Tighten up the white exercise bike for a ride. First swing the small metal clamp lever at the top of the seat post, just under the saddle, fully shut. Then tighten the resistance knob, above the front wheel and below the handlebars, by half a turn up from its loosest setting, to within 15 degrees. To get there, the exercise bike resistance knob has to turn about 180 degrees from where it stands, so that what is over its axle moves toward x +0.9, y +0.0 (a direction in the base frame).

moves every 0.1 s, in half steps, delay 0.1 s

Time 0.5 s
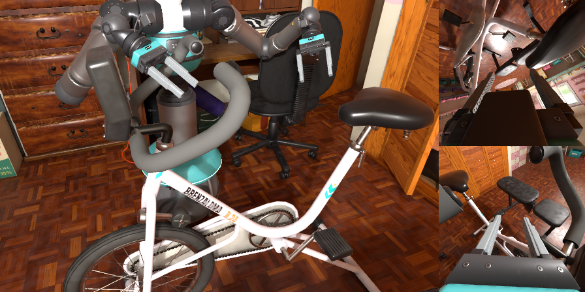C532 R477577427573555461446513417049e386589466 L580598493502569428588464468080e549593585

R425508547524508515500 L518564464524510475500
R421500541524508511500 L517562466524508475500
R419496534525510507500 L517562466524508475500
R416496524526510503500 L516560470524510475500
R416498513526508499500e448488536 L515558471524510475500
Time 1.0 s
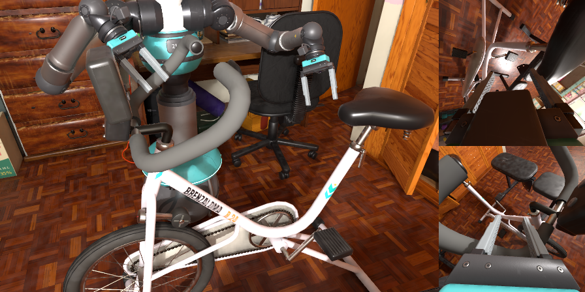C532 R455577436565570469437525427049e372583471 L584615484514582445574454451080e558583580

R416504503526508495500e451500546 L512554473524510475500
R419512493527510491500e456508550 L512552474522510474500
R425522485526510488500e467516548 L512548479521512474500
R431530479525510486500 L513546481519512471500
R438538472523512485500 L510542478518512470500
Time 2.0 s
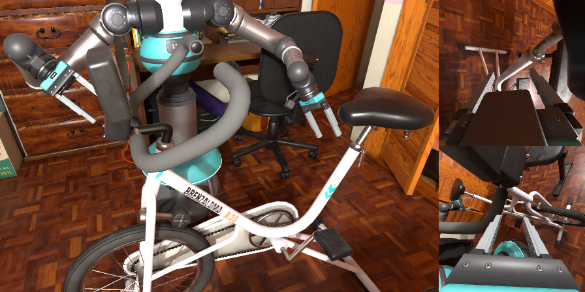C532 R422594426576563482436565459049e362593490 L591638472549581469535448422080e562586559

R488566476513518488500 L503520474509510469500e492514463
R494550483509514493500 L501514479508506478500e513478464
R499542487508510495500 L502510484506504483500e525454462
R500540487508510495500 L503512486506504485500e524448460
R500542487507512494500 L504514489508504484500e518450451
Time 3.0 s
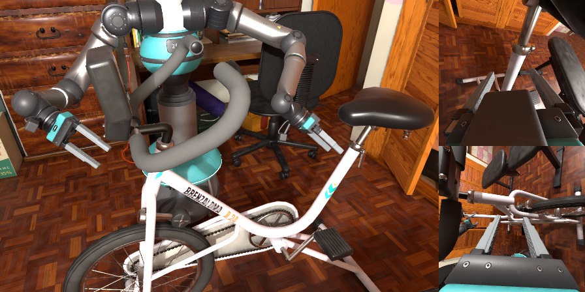C532 R422625417579554472442581490049e371607499 L595645461578558478506457410080e563576530

R519580477511520489500e543534512 L514506469528496476500e462510420
R523578479511520487500 L518506475530492481500e457506422
R525576478511520487500 L520506480533490487500e453504427
R528572476511520487500 L519508488533490491500e451504432
R531562475511520487500 L517508494531490497500e453506444
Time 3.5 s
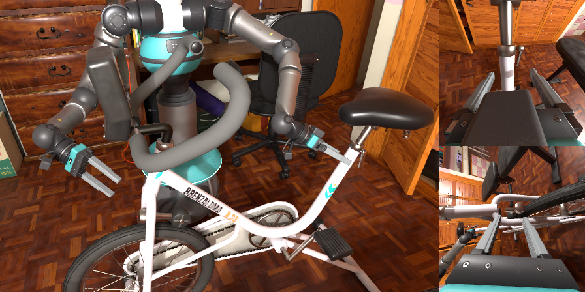C532 R427644412580549464450587508049e381614500 L599647455587549496507480402080e554578513

R529550479509516488500 L517508500525490501500
R525532484508512490500 L514508503520492503500
R519518488505508493500 L507506503514494503500
L504502501
R503502499
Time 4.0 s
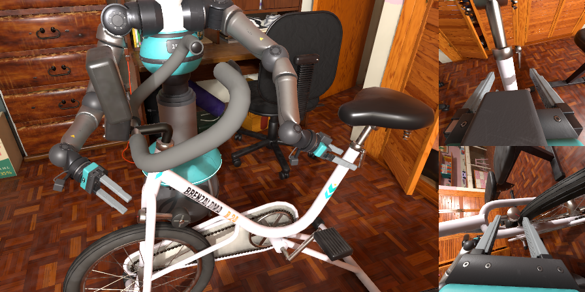C532 R434654407579544458460590519049e389617498 L603648455586549512514500401080e544581503

hold
hold
L514502507500496506500
L531504514500492511500
L540512513499496515500
L538522508496500518500
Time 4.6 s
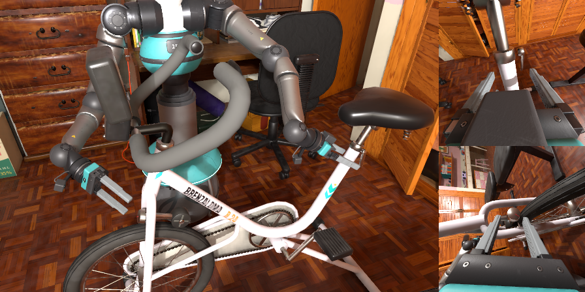C532 R434654407579544458460590519049e390617499 L607649457583554515518500402080e545581503

L533524508496502516500
L524520511498502512500
L512514513499498508500
L503506516500496504500
L494504515499496502500
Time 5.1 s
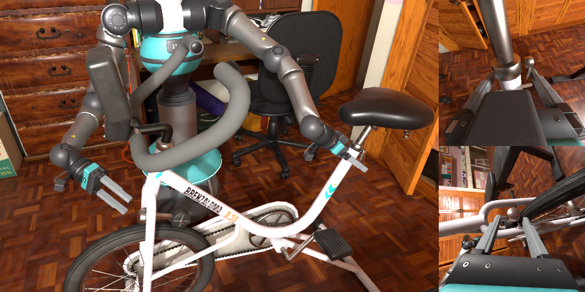C532 R434654407579544458460590519049e390617499 L614654460576563514518500402080e546581505

L496500516500496500500
L496500518
L497500518502496501500
hold
hold
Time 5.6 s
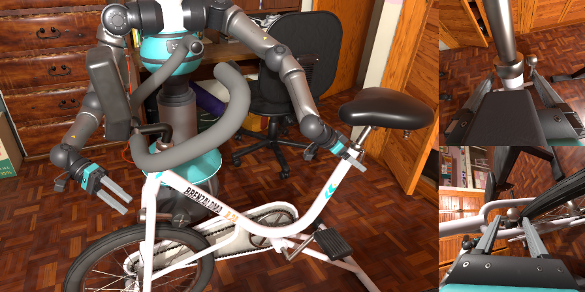C532 R434654407579544458460590519049e390617498 L613654460575565514519499402080e547581506

L492500516
L484498515
L472496511501496496500
L469492510
L465484508504498495500
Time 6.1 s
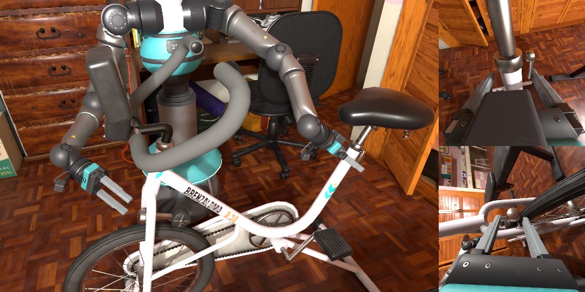C532 R434654407579544458460590519049e390617498 L609653459576564514520498402080e548579506

L465478508507498494500
L467472509507498492500
L471468510506498489500
L478466513507498488500
L484464515507496488500
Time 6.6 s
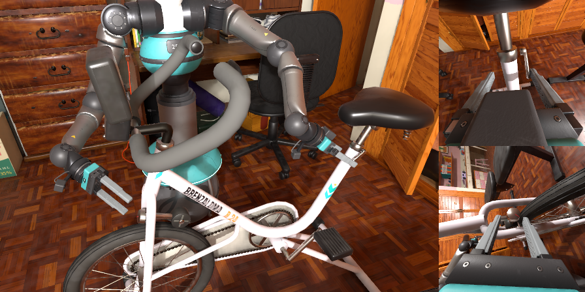C532 R434654407579544458460590519049e390617498 L602646457580558515520498402080e548576505

L491466518507496488500
L495468519507498488500
L499474519508498490500
L503480520507496492500
hold
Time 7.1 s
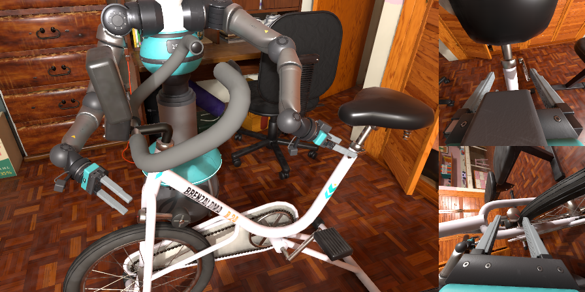C532 R434654407579544458460590519049e390617498 L600637456586548517520499402080e549573504

L501496520
L501498520
hold
R500500500 L502500518
R508506496 L502500507502498501500
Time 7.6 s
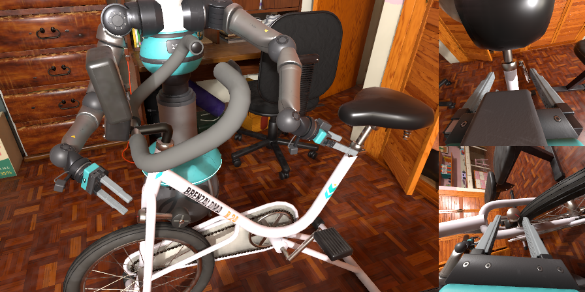C532 R434654407579544458460590519049e390617498 L600636456586547517520498402080e549573504

R517514494 L501500496500500500500
R525518490 L498498493
R527518485 L492496493
R527516485 L481488495500500500500
R524512488 L466482494500504500500
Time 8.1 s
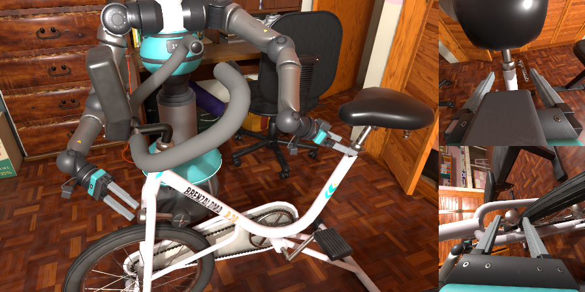C532 R441658404579544458460590519049e394617495 L598635455586547517520498402080e548573503

R518510492 L451474488500508500500
R514506492 L438470483500514500500
R508506495 L430468480500520500500e505466493
R503502497500500500460 L430470482500522500500e503464493
R501500498500500500460 L438474483500522500500
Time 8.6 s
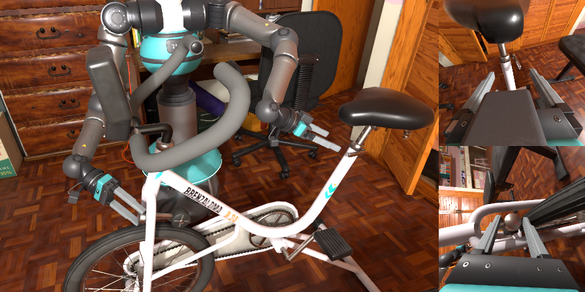C532 R444660403579544458460590519049e397617492 L584628451588547505507498400080e550567503

R500500500500500500460 L454482487500518500500
R503496499501500498460 L477490493500510500500e500484496
L493498497
hold
hold
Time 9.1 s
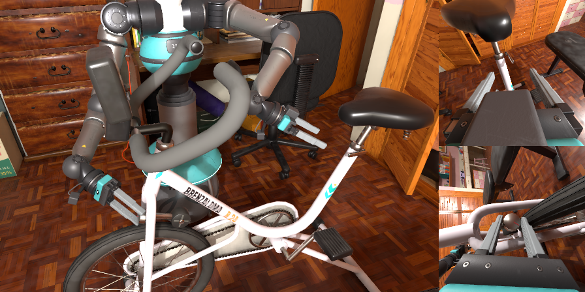C532 R444661403579545459460589519041e397617492 L575625448588547496496498400080e550562502

hold
R500500500511506504500
R500502500527512508500
R499504502542516514500
R499504502551518517500e497486473 L500500500
R499504502557522519500
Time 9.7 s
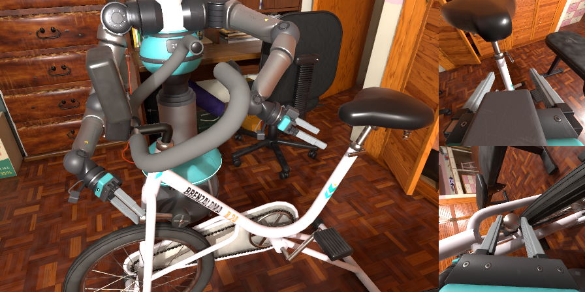C532 R443661403572560464456579543041e395615489 L575625448588548496496498400080e550562502

R499504502561522519500
R499504504561522519500
R499502504557522519500
R499502502549520516500
R499500502540516513500
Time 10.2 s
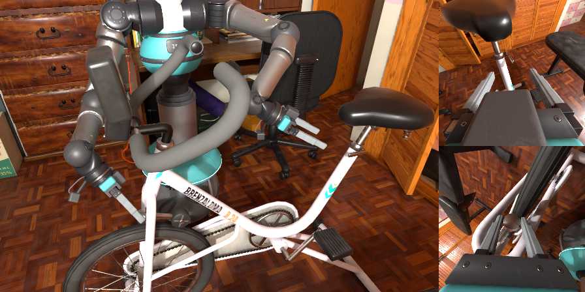C532 R443661403555583488458540581040e399607476 L575625448588548496496498400080e550562502

R499500502527510508500
R500500500518506504510
R500500500507504503508
hold
R500500500500500500500
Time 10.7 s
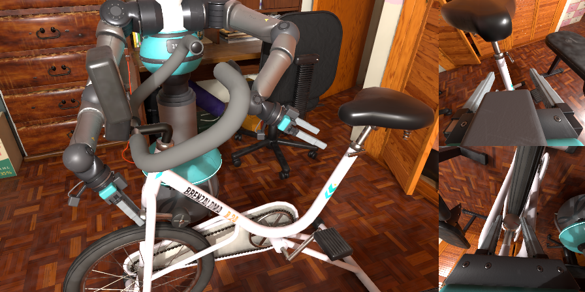C532 R443662404548588504463516592040e405599467 L575625448588548496496498400080e550562502

hold
hold
R500500500496500499500
R501500498487494495500
R499502497474490490500
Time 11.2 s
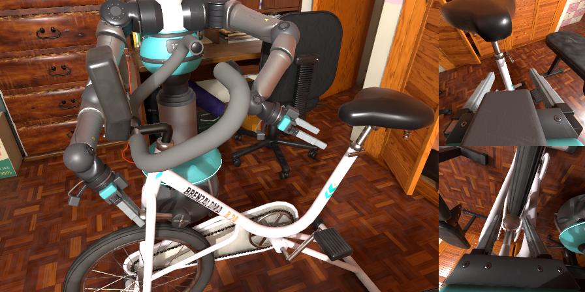C532 R443662404548588503463517591048e404600468 L575625448588548496496498400080e550562502

R501500498460484487500e473548556
R503498499449480483500
R503498497441478480500
R501498498439478479500
R503498499441478480500
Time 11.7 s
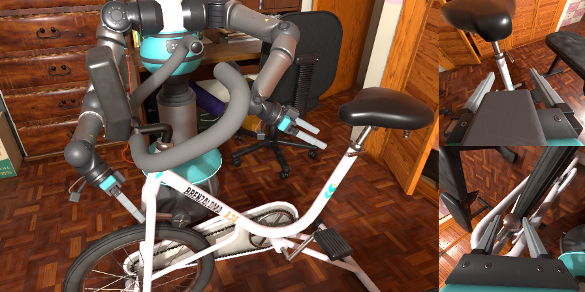C532 R443661403562574476455560567048e395613485 L575625448588548496496498400080e550562502

R503498499443478481500
R501496498449482483500
R501496498458486486500
R503498499471490491500
R502500501483492494460
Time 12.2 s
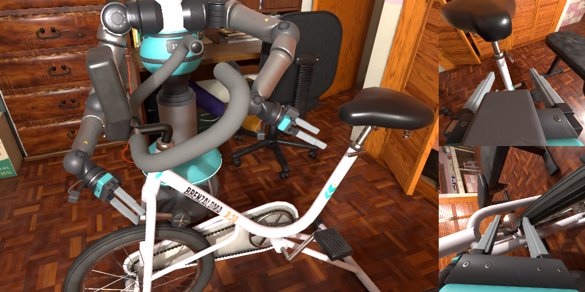C532 R443661402577548459459588525048e395617493 L575625448588548496496498400080e550562502

R500500500493496497460
R500498500496500499460
R501498498498500499490
R501500498502500501490
R500500500513504505490e503498499
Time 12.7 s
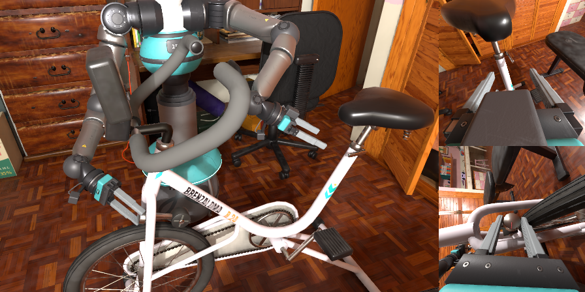C532 R444661403579544458460590519041e396617493 L575625448588548496496498400080e550562502

R500502500526510510500
R500504500542516514500
R500504500551518517500
R499504502557520519500
R499504502561522521500
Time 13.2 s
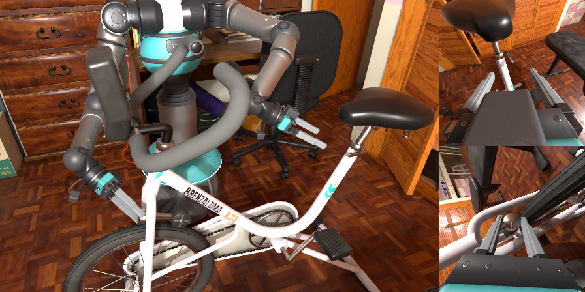C532 R443661403570562466456576548041e395615489 L575625448588547496496498400080e550562502

R499504502561524521500
R499504502557522519500
R499502502549518516500
R499502502540516513500
R500502500528512511500
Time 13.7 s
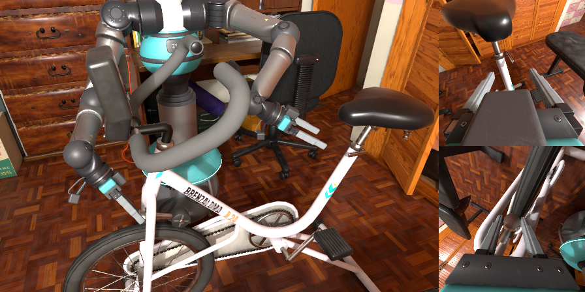C532 R443661403553585494459531586040e400604473 L575625448588548496496498400080e550562502

R500502500517506506510
R500502500507502503508
hold
R500500500
R500500500498500499500
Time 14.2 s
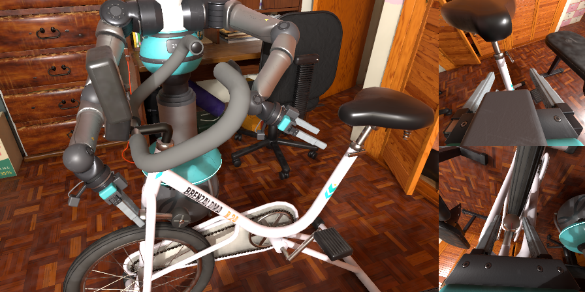C532 R443662404548588504463516592048e404599467 L575625448588548496496498400080e550562502

R501500498487496495500e492522521
R501500498474490490500
R500500500460484487500
R501498498449480483500
R503498499441478480500
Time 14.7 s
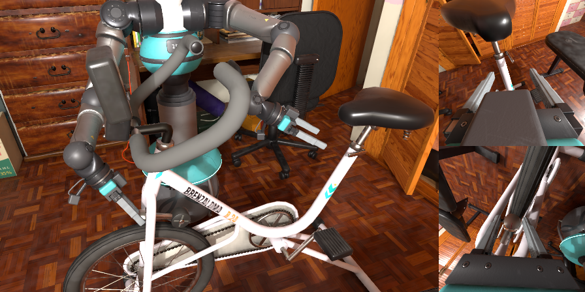C532 R443662403553584492459535584048e400606474 L575625448588548496496498400080e550562502

R503498497439478479500
R503498499439478479500
R503498499443478481500e502526546
R501498498451482484500
R503496499458486486500
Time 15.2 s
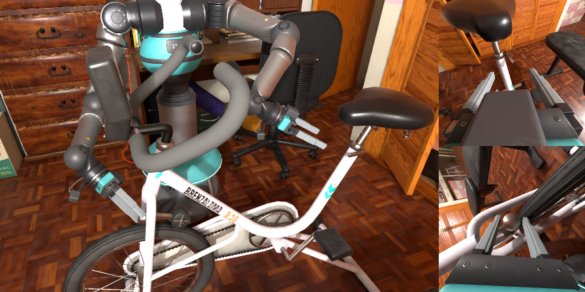C532 R443661403572560464456579543048e394615490 L575625448588548496496498400080e550562502

R500498500469490491500
R501498498481492493460
R501500498493496497460
R502500501498498499460
R502500501500500500490
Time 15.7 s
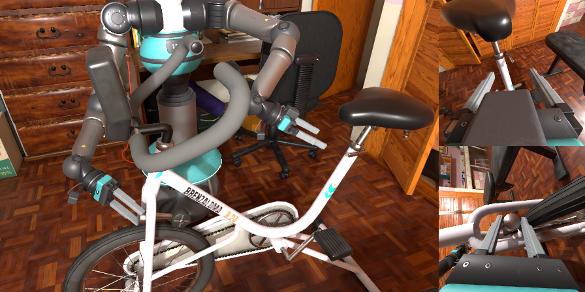C532 R443661402579544458460590519041e396617492 L575625448588548496496498400080e550562502

R502500501500500500490
R502500501500500500490
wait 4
R502502501513504505500
R502502501526510510500
R501504503540514513500
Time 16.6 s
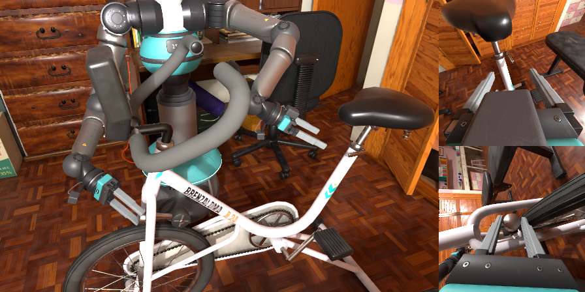C532 R443661402577549459459587526041e396617492 L575625448588547496496498400080e550562502

R501504503550518514500
R501504503558520517500
R501504503559522518500e515474448
R500504504559522520500
R500504504555522518500
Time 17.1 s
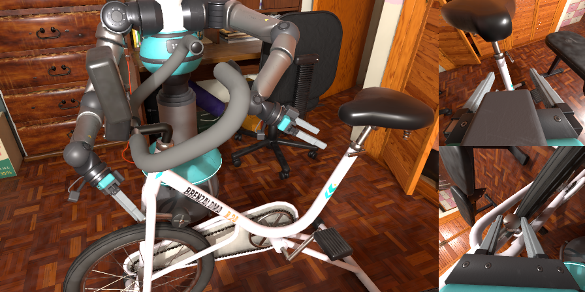C532 R443661403559578480456552573041e396610481 L575625448588547496496498400080e550562502

R499502502548518516500
R499502502540514513500
R499502502529510509500
R499500502518508504500
R500500500507504503500
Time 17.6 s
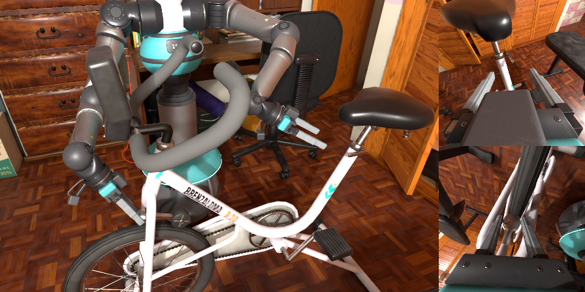C532 R443662403549587500462521590041e402601469 L575625448588548496496498400080e550562502

hold
hold
R502500501500500500510
R502500501500500500509
hold
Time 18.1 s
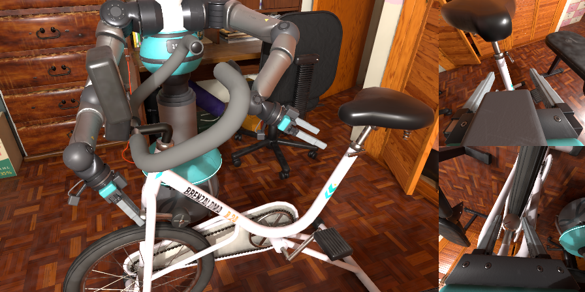C532 R443661404549587501462520590050e403601469 L575625448588548496496498400080e550562502

hold
R498498499
R492488499
R484474498500500500516
R471456498
R458442497500500500527
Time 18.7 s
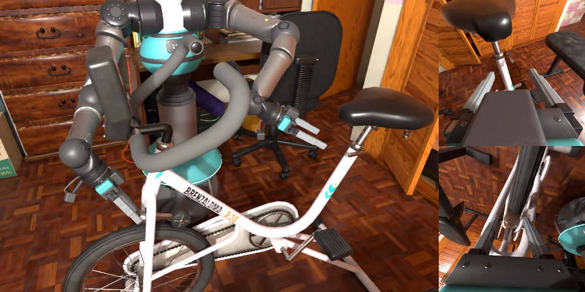C532 R441658403549587501462520590058e401601469 L575625448588548496496498400080e550562502

R449430494
R443424492e472476489
R446430490
R455444494
R474468497
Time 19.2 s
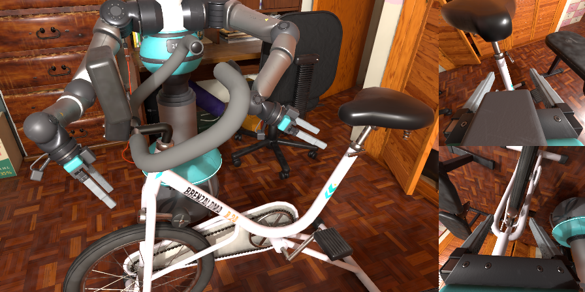C532 R426638401549587501462521590080e392594467 L575625448588547496496498400080e550562502

hold
hold
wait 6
R500498500
hold
hold
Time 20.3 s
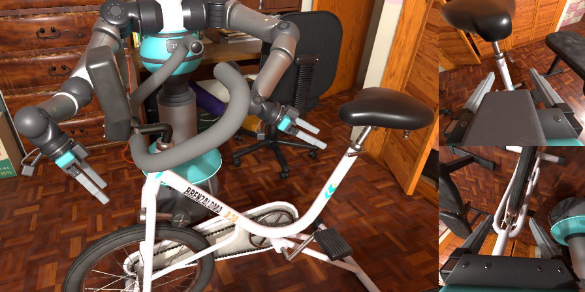C532 R425637401549587501462520590080e391594466 L575625448588548496496498400080e550562502

hold
hold
hold
hold
hold
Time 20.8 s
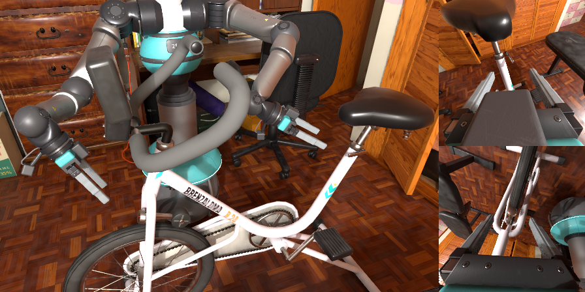C532 R425636401549587501462520590080e391594466 L575625448588548496496498400080e550562502

done
